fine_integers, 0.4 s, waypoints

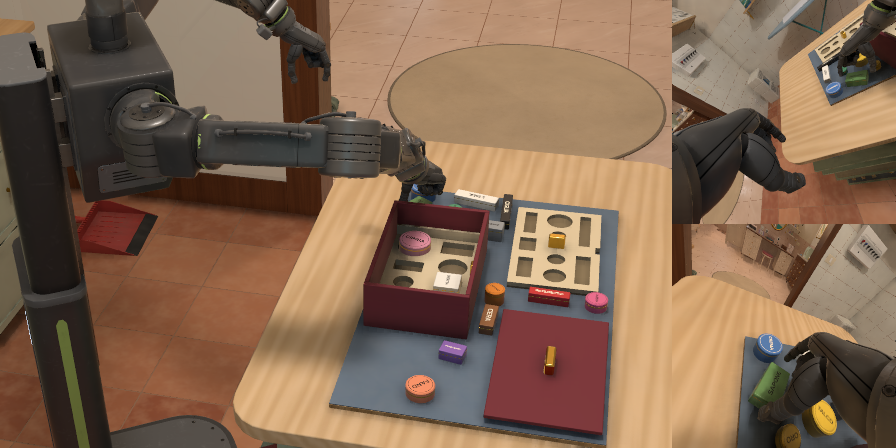R 584 -70 56, -3 21 -98, 90 43 7, 46, tips 12 -1 105, 12 79 106, 6 36 62, -8 34 55, -18 33 50. L 463 199 212, 0 0 -100, -98 22 0, 32, tips 13 -8 104, 12 -70 106, 5 -37 62, -9 -34 55, -18 -33 50. Base. Camera -162 -1744 1180, 28 79 -54, 94 -34 -2
58397,-7020,5558,-15809,-25420,-2544,4587,1247,-87,10469,1217,7913,10556,559,3607,6173,-806,3382,5500,-1800,3297,5013,46341,19866,21181,-19632,24524,-30,3241,1267,-846,10448,1205,-7020,10583,531,-3673,6202,-866,-3422,5536,-1763,-3315,4971,0,0,0

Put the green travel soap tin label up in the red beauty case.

58539,-6951,3604,-15808,-25422,-2555,4579,1244,-77,10470,1221,7929,10554,561,3608,6183,-806,3382,5503,-1786,3298,5024,46357,19867,21171,-19633,24524,-8,3229,1249,-786,10448,1204,-7009,10583,533,-3677,6179,-878,-3404,5450,-1734,-3316,4986,-6,-10,-1
